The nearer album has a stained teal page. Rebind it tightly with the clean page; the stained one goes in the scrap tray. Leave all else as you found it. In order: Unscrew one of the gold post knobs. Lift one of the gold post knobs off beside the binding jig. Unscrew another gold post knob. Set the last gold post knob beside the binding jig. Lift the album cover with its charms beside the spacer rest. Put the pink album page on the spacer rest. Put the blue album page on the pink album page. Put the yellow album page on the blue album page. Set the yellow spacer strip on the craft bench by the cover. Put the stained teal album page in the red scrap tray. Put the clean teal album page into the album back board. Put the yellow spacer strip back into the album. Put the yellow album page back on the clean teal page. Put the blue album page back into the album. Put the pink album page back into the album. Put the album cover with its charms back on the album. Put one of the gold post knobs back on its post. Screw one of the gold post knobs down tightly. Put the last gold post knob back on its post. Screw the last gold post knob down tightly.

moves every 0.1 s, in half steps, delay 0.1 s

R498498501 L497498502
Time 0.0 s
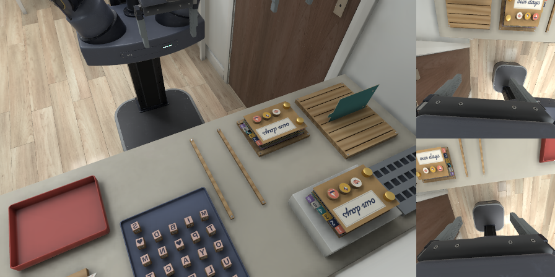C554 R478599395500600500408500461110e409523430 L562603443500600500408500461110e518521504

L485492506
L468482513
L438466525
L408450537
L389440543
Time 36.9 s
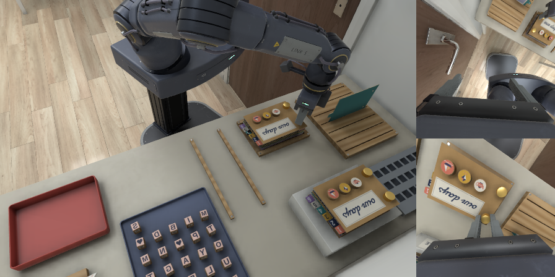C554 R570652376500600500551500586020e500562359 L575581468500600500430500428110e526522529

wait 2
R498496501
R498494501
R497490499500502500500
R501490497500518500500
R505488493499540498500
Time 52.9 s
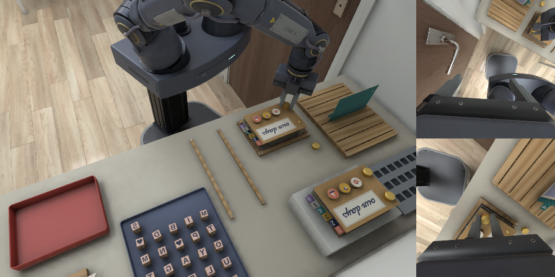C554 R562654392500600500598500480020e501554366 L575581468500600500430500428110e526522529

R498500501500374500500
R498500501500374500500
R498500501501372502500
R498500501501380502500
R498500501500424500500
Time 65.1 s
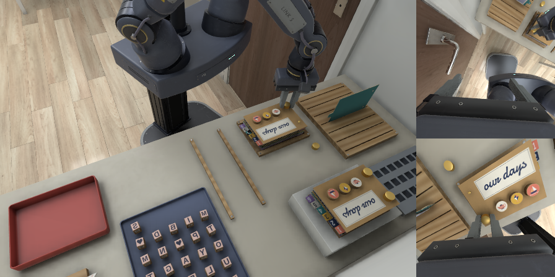C554 R562654392500600500401500487019e507539390 L575581468500600500430500428110e526522529

R496498500500374500500
R497498502500374500500
R497500502501372502500
R496500500501374502500
R496498500500376500500
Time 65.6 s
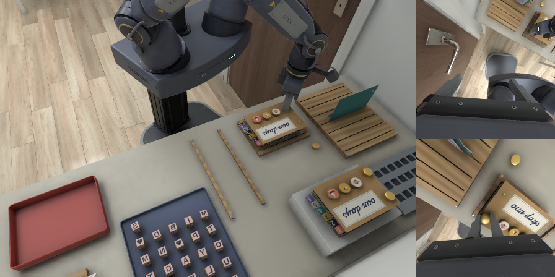C554 R562654392500600500470500405020e504544379 L575581468500600500430500428110e526522529

R496498500500372500500
R497500499500372500500
R497500499501374502500e493532463
R496498500500374500500
R496500500500372500500
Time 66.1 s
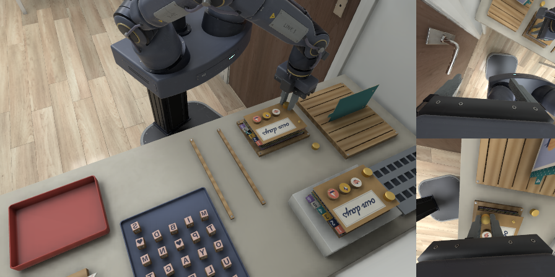C554 R562654392500600500572500430020e502550370 L575581468500600500430500428110e526522529

R496500500500374500500
R497500499498372501500e495532471
R497500499500376500500
R497500499501372502500
R497500499500372500500
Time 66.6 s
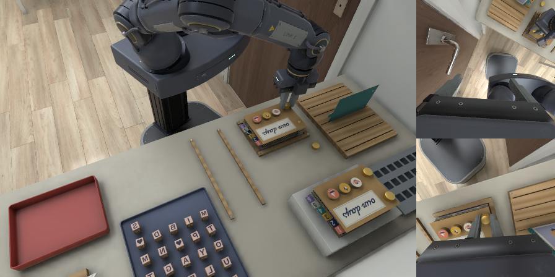C554 R562654392500600500594500535020e500558362 L575581468500600500430500428110e526522529

R497500499500382500500
R498500501500424500500
R498500501500468500500
hold
hold
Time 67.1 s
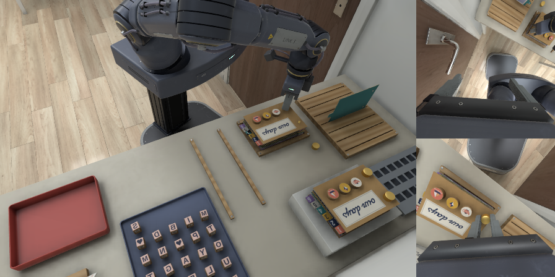C554 R562654392500600500541500591020e499562359 L575581468500600500430500428110e526522529

R498500501500504500510
R498500501500510500508e501504497
R498500501500520500500e500502500
R498498501500534500500
R498498501500568500500
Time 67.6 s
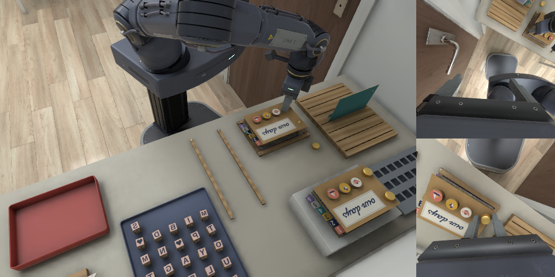C554 R562654392500600500547500588030e500562358 L575581468500600500430500428110e526522529

R498498501500602500500
R496500500500620500500e505476518
R498498501500624500500
R498498501500622500500
R498498501498622501500
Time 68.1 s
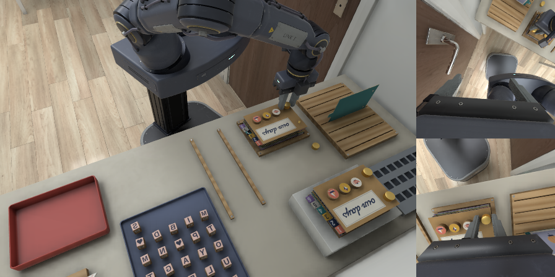C554 R562654392500600500599500513028e501555364 L575581468500600500430500428110e526522529

R497498499498622501500e505476525
R498498501499622498500
R498498501499622498500
R498498501500624500500
R498500501500622500500
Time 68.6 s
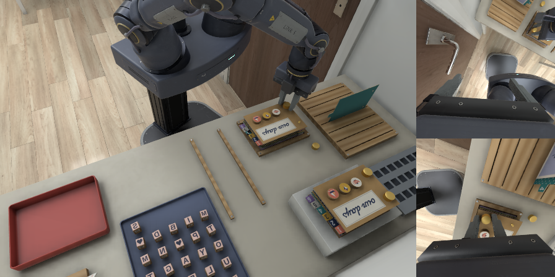C554 R562654392500600500557500418028e503549372 L575581468500600500430500428110e526522529

R497498499500622500500
R498498501500622500500e508480530
R498498501500624500500
R498500501500624500500
R497498499499624498500
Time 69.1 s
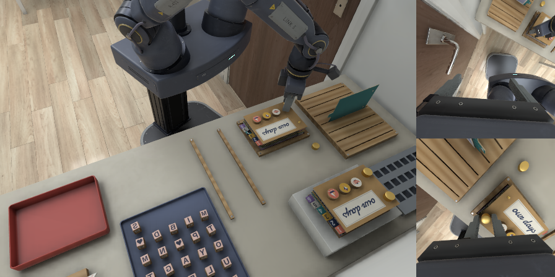C554 R562654392500600500455500411028e505543381 L575581468500600500430500428110e526522529

R497498499500624500500
R498498501500624500500
R500500500500622500500
R498498501500624500500e512488542
R497498499500622500500
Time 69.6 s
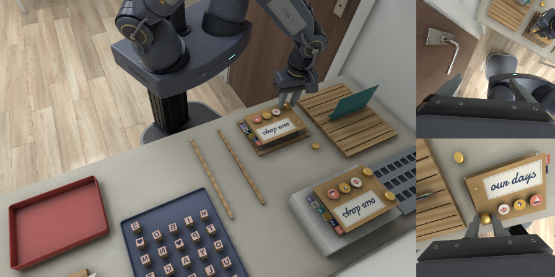C554 R562654392500600500401500488028e507539390 L575581468500600500430500428110e526522529

R497498499500622500500
R498500501498624501500
R498498501497616499500
R498498501499574498500
R497498499500528500500
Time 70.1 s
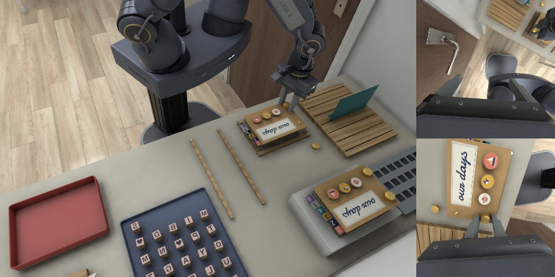C554 R562654392500600500443500582028e510537402 L575581468500600500430500428110e526522529

R497500499
hold
hold
hold
R497498499500490500487e495500487
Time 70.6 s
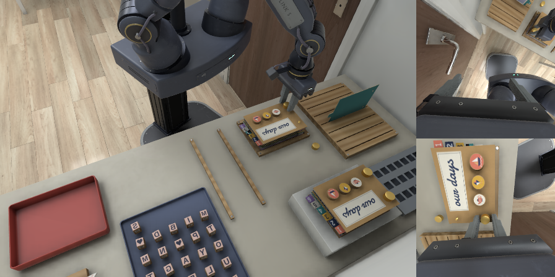C554 R562654392500600500453500588028e511537404 L575581468500600500430500428110e526522529

R497498499500474500500
R497498499502436499500
R498500501502400499500
R498500501500380500500
R498500501500376500500
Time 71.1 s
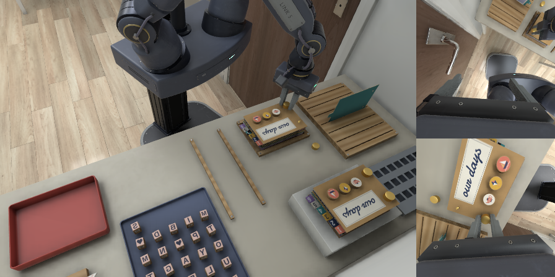C554 R562654392500600500415500553020e509538398 L575581468500600500430500428110e526522529

R498500501500376500492
R498500501502376499500
R496500500503376501500e487518448
R496500500501376502500
R496500500500376500500
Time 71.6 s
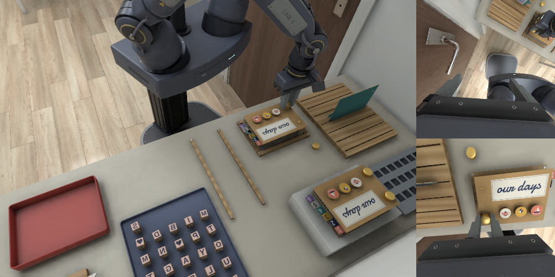C554 R562654392500600500414500448020e506540386 L575581468500600500430500428110e526522529

R496500500500378500500
R496500500501378502500
R496500500501376502500e492528456
R496500500500374500500
R496500500500374500500
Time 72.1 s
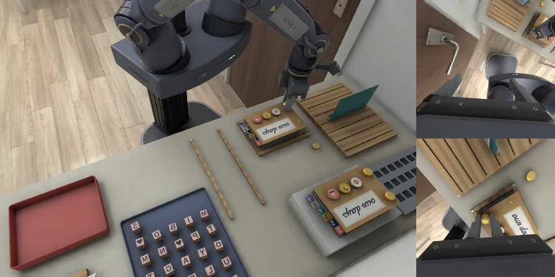C554 R562654392500600500507500400020e504546376 L575581468500600500430500428110e526522529

R496500500501376502500
R497500499501376502500
R497500499500374500500
R497500499500376500500e493530467
R497500499500376500500
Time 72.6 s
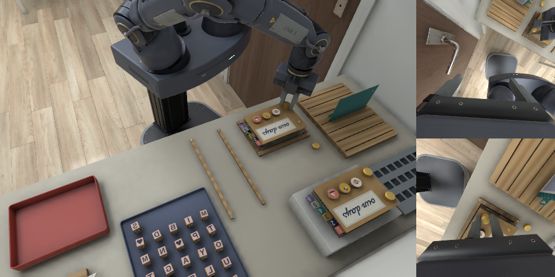C554 R562654392500600500592500461020e502552368 L575581468500600500430500428110e526522529

R497500499500376500500
R497500499500376500500
R497500499500374500500e495532475
R497500499500374500500
R498500501500382500500
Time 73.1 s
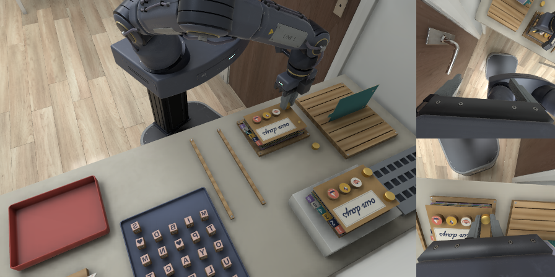C554 R562654392500600500577500563020e500559361 L575581468500600500430500428110e526522529

R498496501500422500500
R498492501500470500500
R498492501
hold
hold
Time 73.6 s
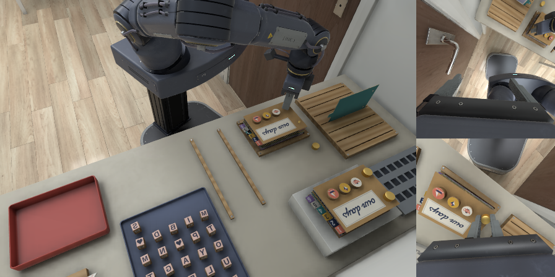C554 R562653392500600500541500591020e499562358 L575581468500600500430500428110e526522529

R498498501
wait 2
R498496501
R498494501
R498492501
R499492498500502500500
R500490491500518500500
R502488483500538500500
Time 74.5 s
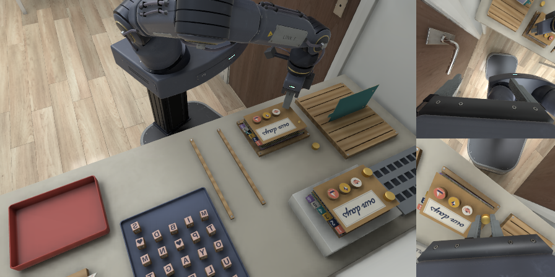C554 R562652392500600500542500591020e499561359 L575581468500600500430500428110e526522529

R505490472500566500500e496494500
R509494463500586500500
R512496455500598500500
R512498455499602498500
R512498455497604499500
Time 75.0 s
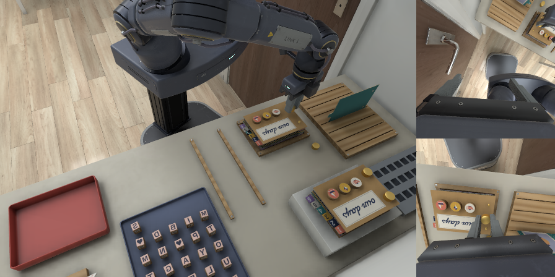C554 R564650384500600500586500551020e498559359 L575581468500600500430500428110e526522529

R511498453498606501500
R511498453500604500500e502498503
R512498455499604498500e504500503
R511498453499604498500
R512498455500606500500
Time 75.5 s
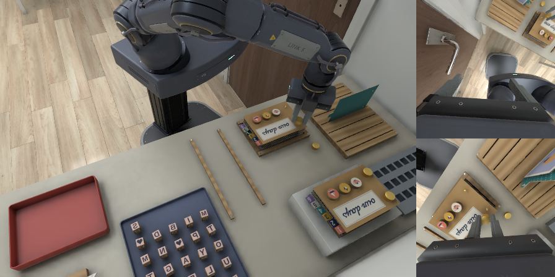C554 R568650372499600500593500462020e498557361 L575581468500600500430500428110e526522529

R511500453500606500500
R511500457500602500500
R510506460499592498500
R508514466499576498500
R505532477500556500500
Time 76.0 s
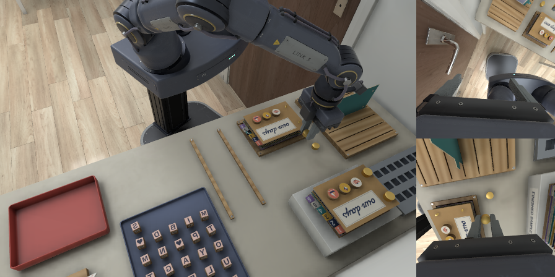C554 R571650360500600500528500404020e501556363 L575581468500600500430500428110e526522529

R501546486500536500500
R499556494500518500500
R499556498
R500542500e509528491
R498526501
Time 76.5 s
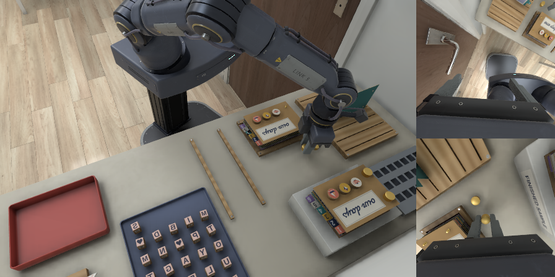C554 R572662356500600501499501400020e505562363 L575581468500600500430500428110e526522529

hold
R498502501
hold
R498498501500502500500
hold
hold
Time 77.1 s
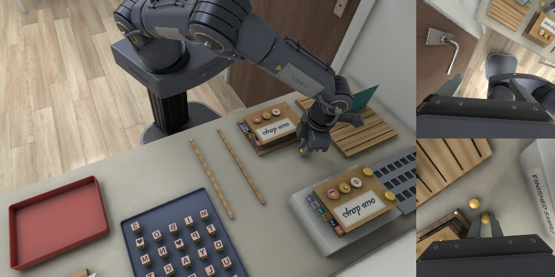C554 R572666357500600501499500400020e506565362 L575581468500600500430500428110e526522529

R498498501500500500518
hold
hold
hold
hold
hold
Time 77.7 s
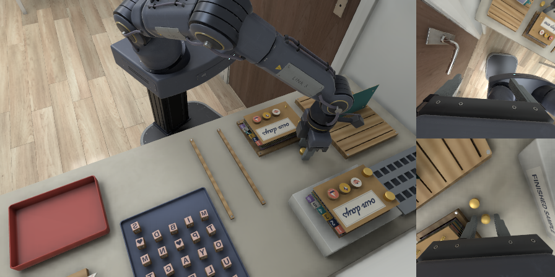C554 R572666357499600501498501400038e506565362 L575581468500600500430500428110e526522529

hold
R497496499
R497492499
R498490501
R498484501
R498464501
R498444501500502500500
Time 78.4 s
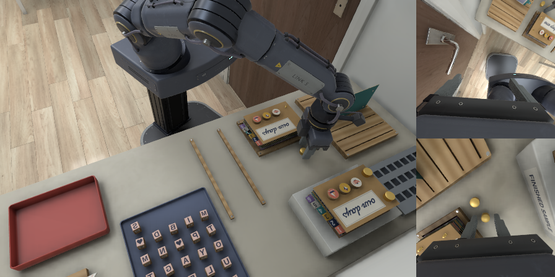C554 R572663356500600501498501400038e505564362 L575581468500600500430500428110e526522529

R495438507500514500500
R488444516500530500500
R479460528500558500500
R471478539500582500500
R467490548500600500500
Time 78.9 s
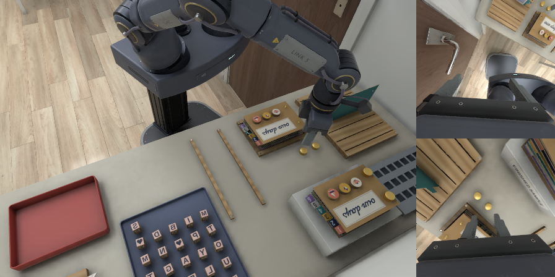C554 R569651360500600501470501405038e502554366 L575581468500600500430500428110e526522529

R465496552500606500500e493456536
R466498551500606500500e495460540
R464500550500608500500e497460545
R464498550500606500500e499462548
R465498549500604500500e500464550
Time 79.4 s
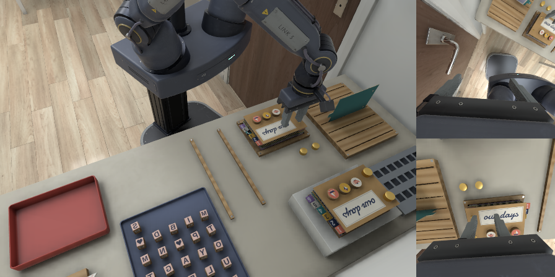C554 R561650373500600500405500468038e500542376 L575581468500600500430500428110e526522529

R467498548500600500500e500468550
R470502542500592500500
R476510531500572500500
R483518523500550500500
R489522513500528500500
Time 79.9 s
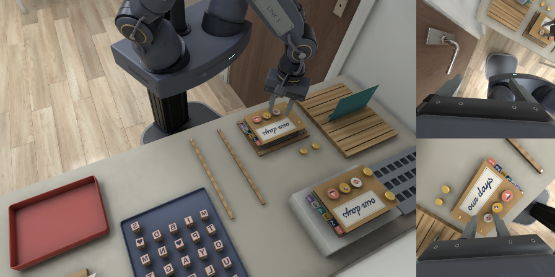C554 R553652384500600500411500546038e501535389 L575581468500600500430500428110e526522529

R496520505
R497512502
hold
hold
hold
R500498500500500500480
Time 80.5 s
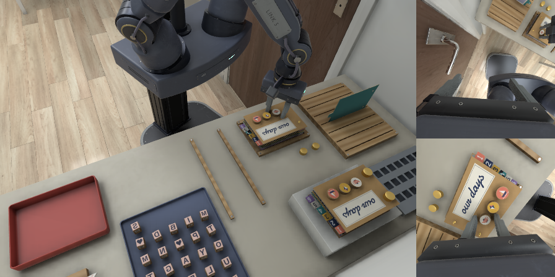C554 R553655385501600500413501550038e503536390 L575581468500600500430500428110e526522529

hold
hold
hold
hold
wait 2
R497492499500498500490
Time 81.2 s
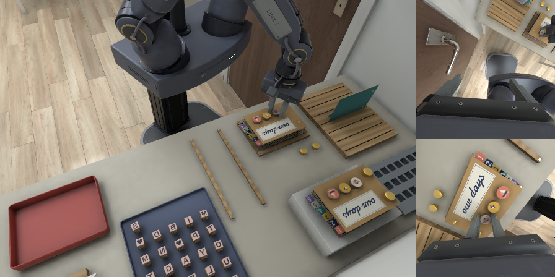C554 R553655385500600500413500550025e503536390 L575581468500600500430500428110e526522529

R497488499
R498482501
R497478499
R490474485
R477478467
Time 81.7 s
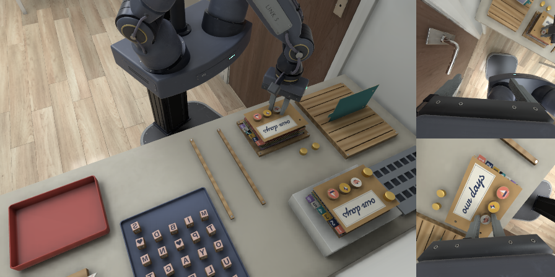C554 R553651384500600500413500549024e501534390 L575581468500600500430500428110e526522529

R459486438
R443494413
R435498399500502500500
R432498394
R429498393
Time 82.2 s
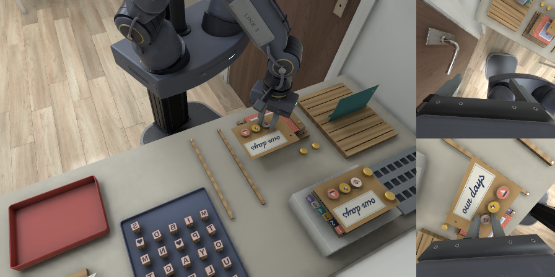C554 R541649365500600500413500550024e491532382 L575581468500600500430500428110e526522529

R431500396e448508451
R439502406
R447506417
R464526442
R476546465
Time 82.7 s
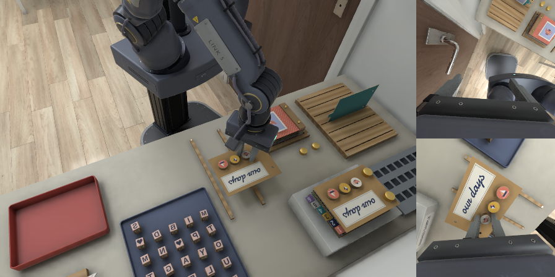C554 R525650341500600500413500550024e480534371 L575581468500600500430500428110e526522529

R490558485
R495554496499500498500
R498542501
R498524501
R498510501
